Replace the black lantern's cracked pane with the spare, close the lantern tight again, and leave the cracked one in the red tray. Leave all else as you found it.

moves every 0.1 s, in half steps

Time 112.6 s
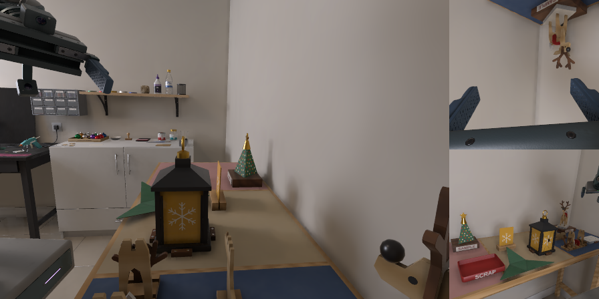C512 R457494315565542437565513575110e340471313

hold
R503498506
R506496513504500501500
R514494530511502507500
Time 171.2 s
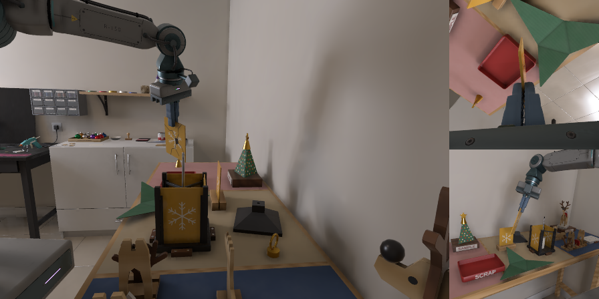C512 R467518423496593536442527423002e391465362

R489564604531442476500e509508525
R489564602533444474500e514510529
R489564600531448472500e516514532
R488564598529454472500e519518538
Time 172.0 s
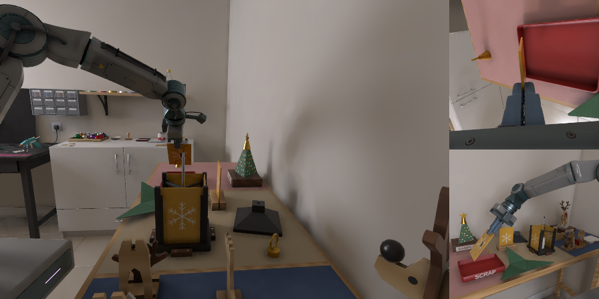C512 R462541462492577564508564424002e398471376

R500510514502498498500
R499504504
hold
hold
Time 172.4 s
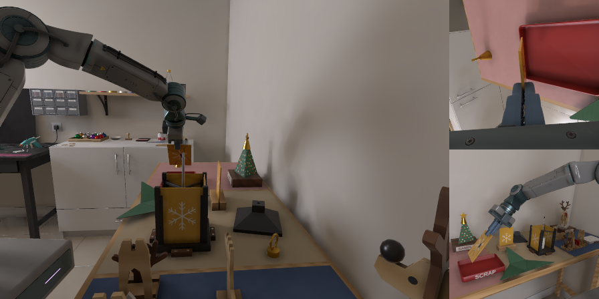C512 R462542463492577564509564424002e398472377

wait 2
R500504502
R499510506
R498520512
R498530518
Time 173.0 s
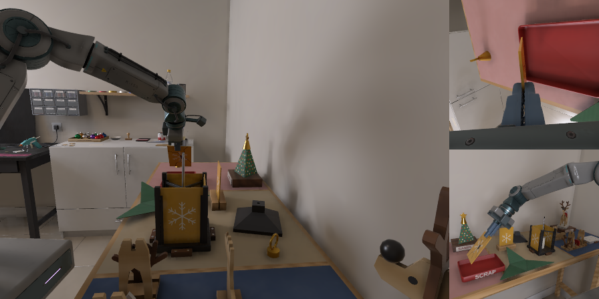C512 R462544464492577563509564424002e399473378

R499538522
R497544525
R497540523
R496536519
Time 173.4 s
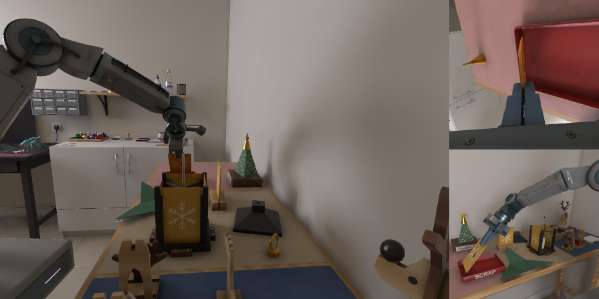C512 R461553469492577563509564424002e401476383

R498528512
R497520506
R500510502
R500506500
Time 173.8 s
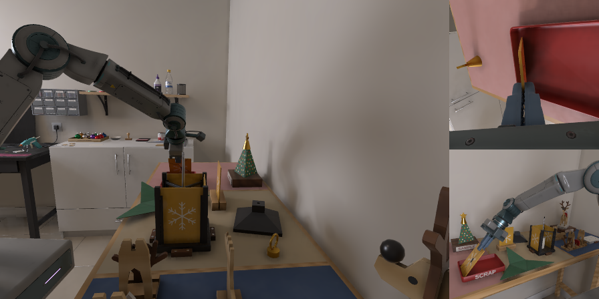C512 R461557471492577564509564424002e402477385

R500502500
R500502500500500500540
R500500500500500500540
R500500500500500500537
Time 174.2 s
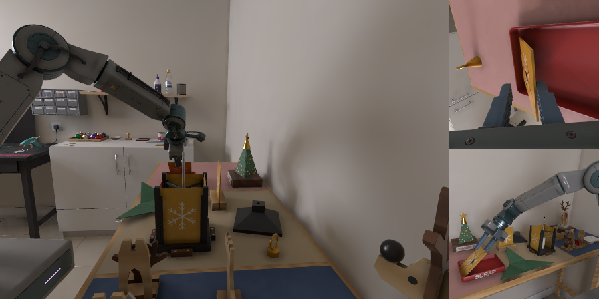C512 R461558471493576564509564424042e402477385

hold
hold
hold
hold
R500506498
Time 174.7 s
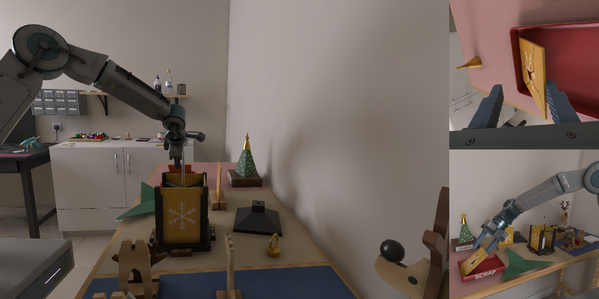C512 R461558472492576564509564424050e402477385

R501514496
R501530490e501506508
R502542484
R501548480
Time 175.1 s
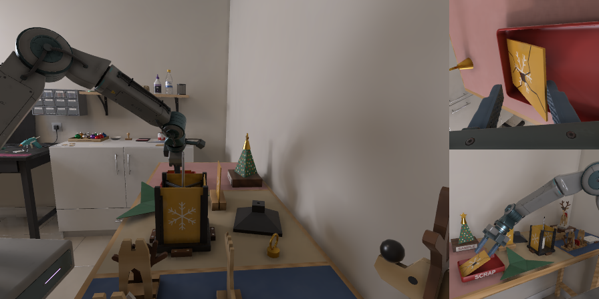C512 R461565469492577564509564424050e403478386

R503546479
R502540484
R500532488
R500520486
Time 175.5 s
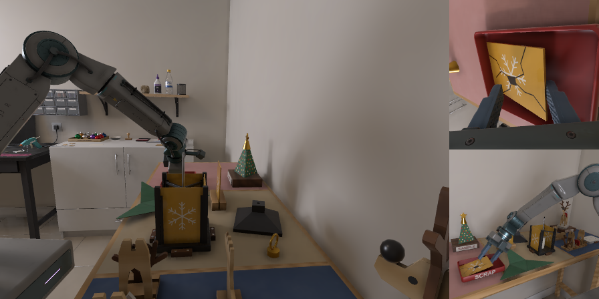C512 R462573466493576564509564424050e406480387

R502508482
R501488480
R501470480
R502448482
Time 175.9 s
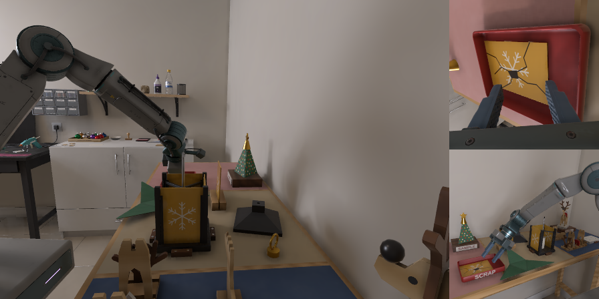C512 R462570462492576564509564424050e405478384

R502436486
R501444490
R501462494
R502480498
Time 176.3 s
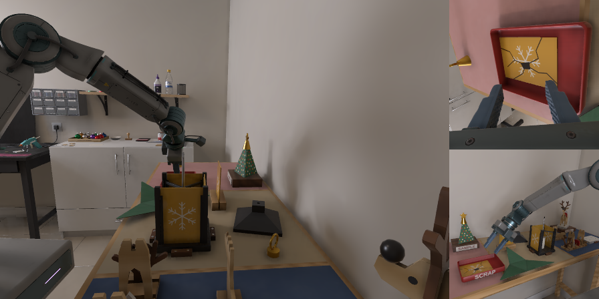C512 R462559460493577564509564424050e402474379

hold
hold
hold
R504494498498502502500
R509488495497506504500
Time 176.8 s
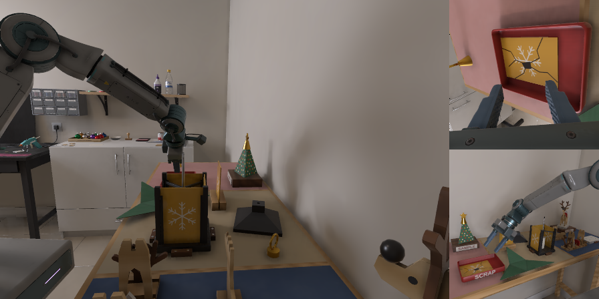C512 R463558460492577564509564424050e402474379

R521476487491514509500
R529466478484524516500
R541458471477538523500e494506517
R548456466471550528500
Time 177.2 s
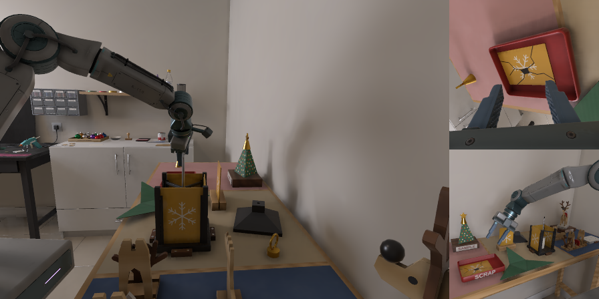C512 R470550455494584554483553417050e401474380

R552458463468558530500
R557460458465562529500
R559464458465566527500
R559466458465568523500
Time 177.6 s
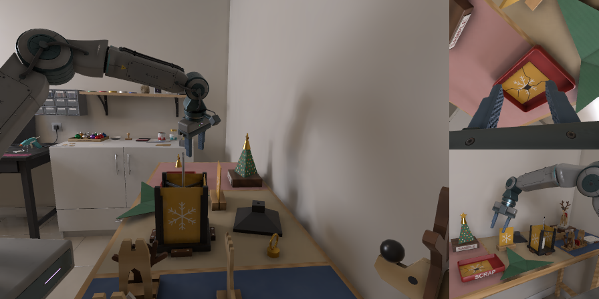C512 R482542446496594534437524426050e404479387

R561470456466570516500
R563474454467570512500
R565480453469568510500e555556535
R565486453470564506500
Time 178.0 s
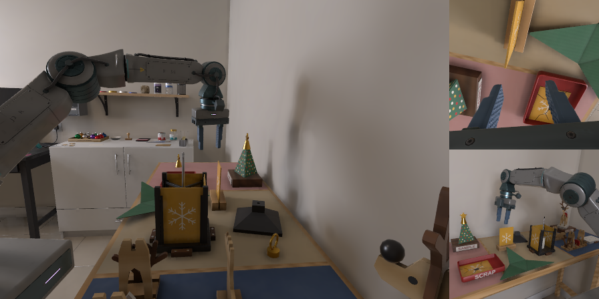C512 R495537436499599512407503463050e414489394

R557494460476552503500
R550498465482540500500
R537502475490524499500
R522504485496512499500
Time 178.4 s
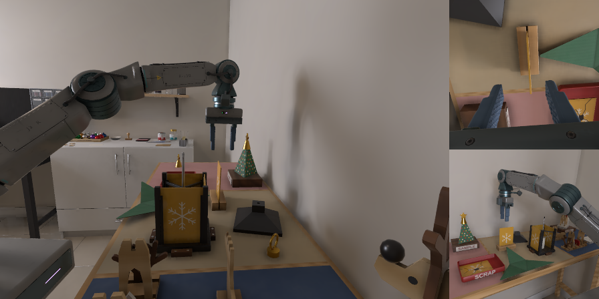C512 R505537430500600500401500487050e426498396

hold
R502500498
hold
hold
R498506500500500500472
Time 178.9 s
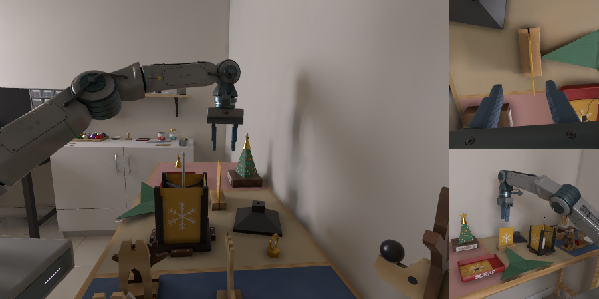C512 R505537429500600500401500488050e426499395

R496514499
R492526497
R490536497
R490544497498502500500
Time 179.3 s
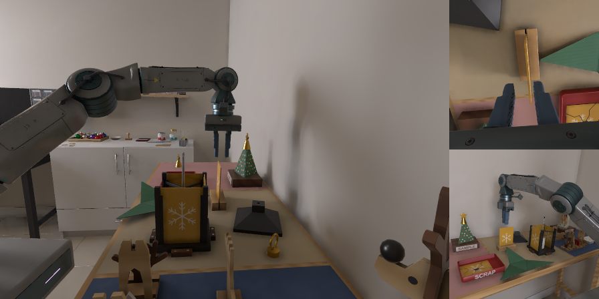C512 R503543429500600500401500488022e423497397

R490544497
R494538499
R496528499
R498518500
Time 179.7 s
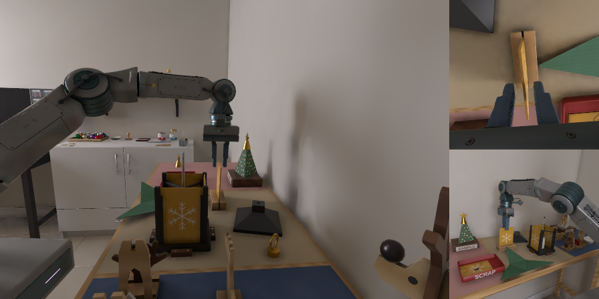C512 R502551429500600500401500489022e420497399

R500510500
hold
hold
R500500500500500500478
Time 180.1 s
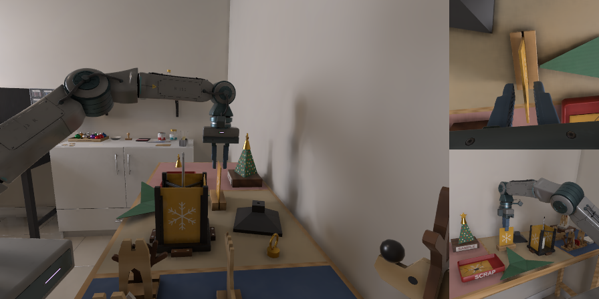C512 R502552429500600500401500489022e420497399

hold
hold
hold
hold
hold
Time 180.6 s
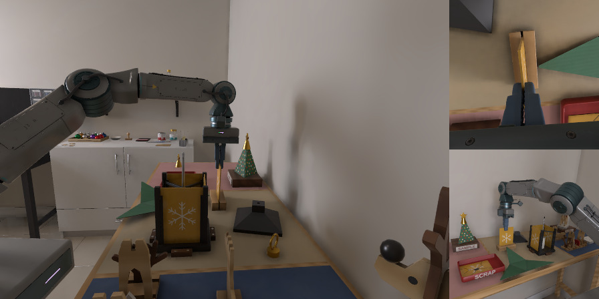C512 R502552429499600499401499488002e420497399

R502494500
R502488500
R502474500
R502460500
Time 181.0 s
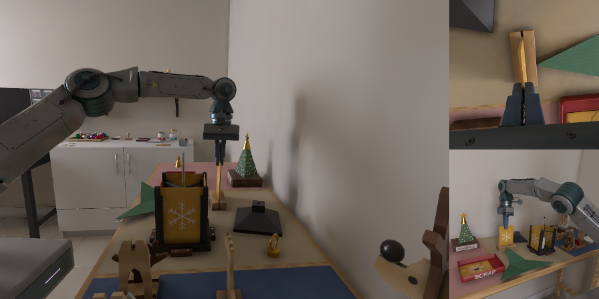C512 R502548429499600499401499488002e420497399

R500436498
R498418496
R491402489
R484394482
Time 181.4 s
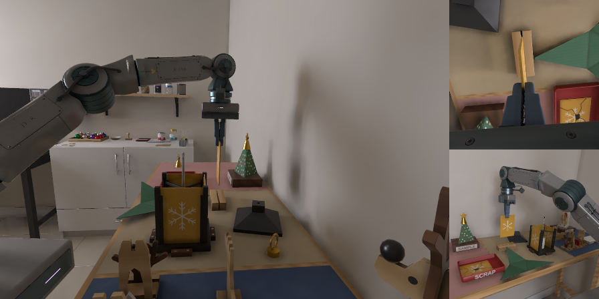C512 R501530427500600499401500489002e423495395

R472394467e494474472
R458400455e472460473
R446414442e446444471
R439428429500500500500e427434465
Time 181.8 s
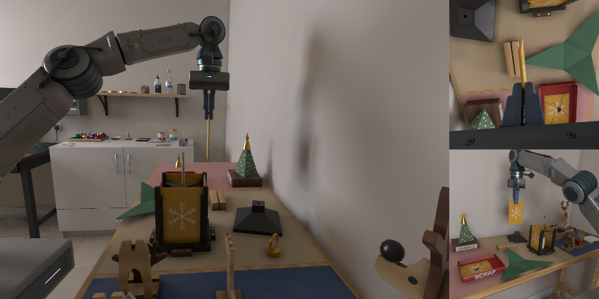C512 R492510417500600500401500489002e417486388

R431444418
R426458413
R426476407
R429492404
